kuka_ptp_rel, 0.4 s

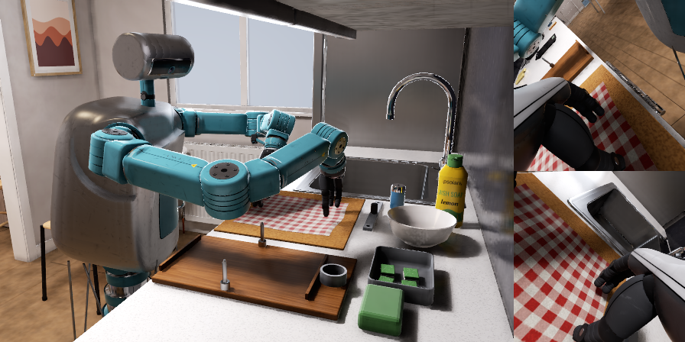R joints 91 30 -68 79 93 -71 -26, 596 -90 947, 0 0 -100, 33 94 0, 60, tips 15 9 124, 21 84 126, 4 85 125. L joints 96 23 -79 102 107 -68 -33, 416 -28 947, 0 -1 -100, 33 94 -1, 60, tips 15 -9 124, 21 -84 125, 4 -84 125. Torso joints 222. Base. Camera 479 -1145 1322, -7 96 -26, 100 7 -1

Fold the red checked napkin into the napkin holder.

R: PTP_REL {A1 -0.35, A2 0.35, A3 -1.87, A4 -0.05, A5 0.44, A6 2.03, A7 -0.63}
R: GRIP(60.8)
L: PTP_REL {A1 -0.41, A2 0.25, A3 -1.90, A4 -0.01, A5 -0.40, A6 1.80, A7 -0.92}
L: GRIP(60.0)
